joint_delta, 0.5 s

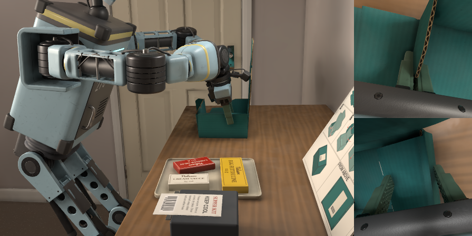R joints 110 30 -87 96 -101 75 -113, 556 -77 71, 21 22 -95, 1 -98 -22, 62. L joints 118 34 -109 106 61 -66 80, 555 140 18, 43 -1 -90, -4 -100 0, 3. Torso joints 419. Base. Camera 584 -1270 390, -17 95 -26, 99 16 -5

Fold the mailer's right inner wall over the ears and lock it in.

R513447468458480551522499 L489495493486499508494497 T499 B500500500
